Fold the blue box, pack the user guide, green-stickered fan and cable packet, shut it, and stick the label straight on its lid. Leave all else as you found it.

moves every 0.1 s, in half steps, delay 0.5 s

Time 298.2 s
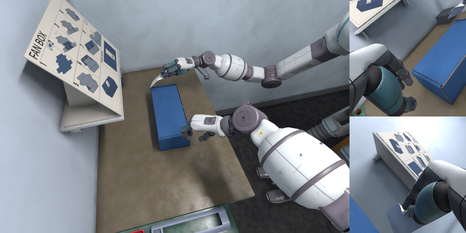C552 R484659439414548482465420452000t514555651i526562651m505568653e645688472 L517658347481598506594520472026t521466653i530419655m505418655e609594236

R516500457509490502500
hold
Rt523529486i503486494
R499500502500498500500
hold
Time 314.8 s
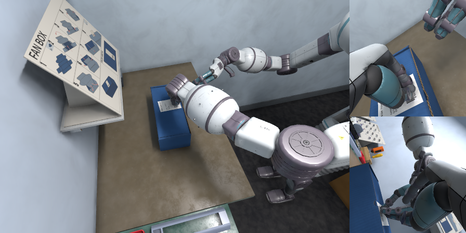C552 R525663430416549475489441420018t521539653i530577655m505577654e674683495 L496678411499600502528502404000t519446651i531438654m507439653e577608303

L537484392506470502500t500520502i499484500m500483501e542472371
L537484392506470502500i500494499e550472377
L539482394506470502500e555474386
L539486394506468499500e559480391
L538482395504468501500e564482398
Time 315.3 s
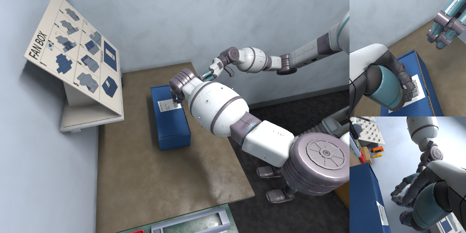C552 R525662430416549475490441420018t521539653i530577655m505577654e674683495 L500665402498600502535503406003t521452651i530428655m506429653e578599289

L537486392504470501500e568488401
L537484392506470502500e575492406
L537486400504470501500e572496417
L523490437503480500500
L510498477
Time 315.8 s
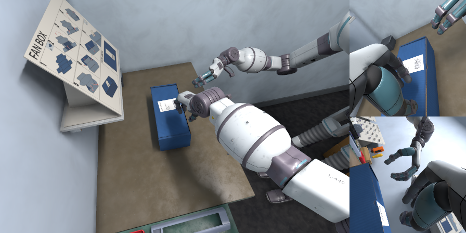C552 R525662430416549475490441420018t521539653i530577655m505577654e674683495 L510660375494600507558509419040t521472653i530412654m506412655e592592258

hold
hold
hold
hold
hold
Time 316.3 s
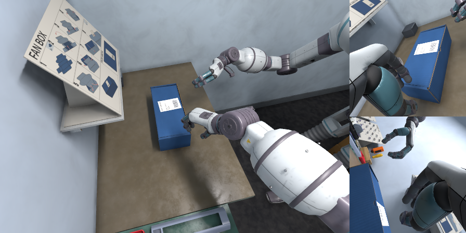C552 R525663430416549475490441420018t521539653i530577655m505577654e674683495 L518656352490599509576514436040t521472653i530412654m506412655e609590236

L501502498
hold
hold
hold
hold
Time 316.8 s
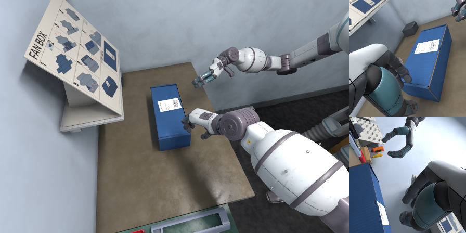C552 R525663430416549475489441420018t521539653i530577655m505577654e674683495 L519656351491599509577513437040t521472653i530412654m506412655e609590236

R507496510t501497500i500504500m501504500 L509496495t500503500i500497500m500496500
R513492523t501493500i500507500m501507500 L520492490t500507500i500494500m500493500
R517490531t500490500i500510500m500510500 L525488487t500510500i500491500m500490500
R518490529t500489500i500511500m500511500 L527488485t501512500i500489500m500489500
R516490528t500488500i500512500m500511500 L524490486t501510500i500491500m500491500
R514490528t500491500i500509500m500509500 L524490486500500500500
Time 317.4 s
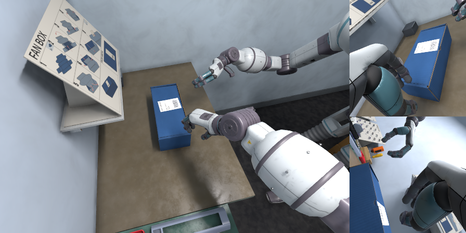C552 R525663430416549475489441420018t521539653i530577655m505577654e674683495 L519656351491599509577513437040t521472653i530412654m506412655e609590236

R514492528t500494500 L524490488
R515492529 L525488487
R516490528i500501500 L525488487
R516490528 L524488486e519488485
R516490528 L524490486e519486485
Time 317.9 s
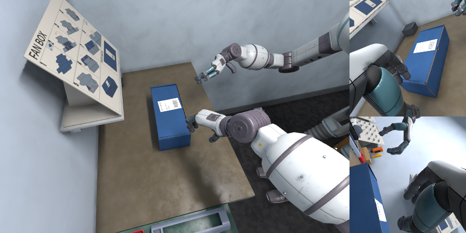C552 R529660437416549475489441420044t521526653i530590655m506591654e678681498 L525653348490599509577513437065t521485653i530399654m506399655e613590232

R514490528 L523490487
R509496517 L516496492
hold
R498500499
hold
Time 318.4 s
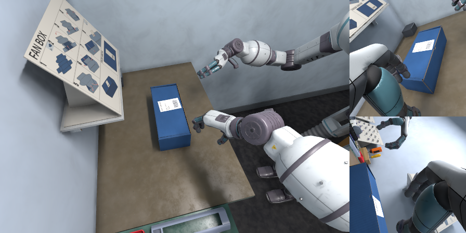C552 R533658443416549475489441420055t521521653i530595655m506596654e683679501 L530651345490599509576513437070t522488653i530397654m506397655e619588227

hold
hold
hold
R503498500
R506496499 L499500502
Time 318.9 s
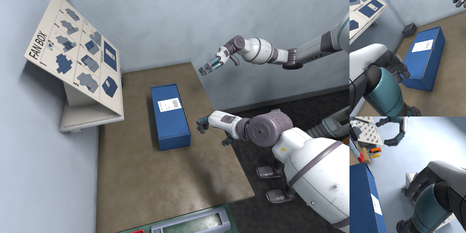C552 R535657448416549475489441420055t521520653i530596655m506596654e685678502 L534649342490599509576513437070t522488653i530397654m506397655e621587225

hold
hold
hold
hold
hold
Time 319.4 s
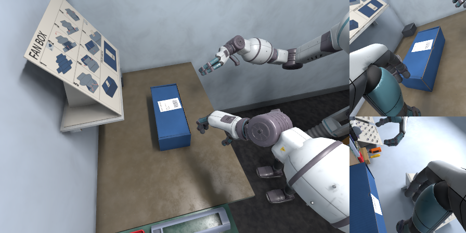C552 R535656448416549475489441420055t521520653i530596655m506596654e685678502 L534649343490599509576513437070t522488653i530397654m506397655e621587225

hold
hold
hold
hold
hold
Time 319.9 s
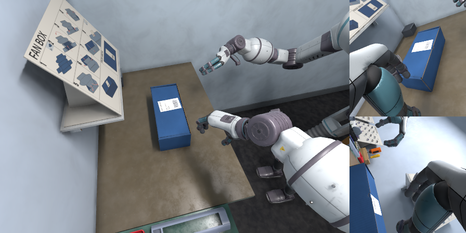C552 R536656448416549475489441420055t521520653i530596655m506596654e686678502 L534649343490599509576513437070t522488653i530397654m506397655e621587225

hold
hold
hold
hold
hold
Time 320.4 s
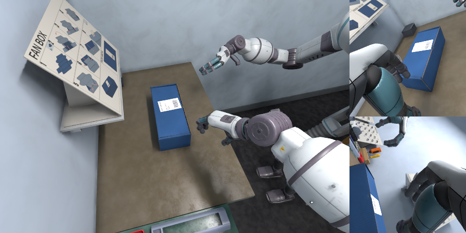C552 R536656448416549475489441420055t521520653i530596655m506596654e686678502 L534649343490599509576513437070t522488653i530397654m506397655e621587225

done
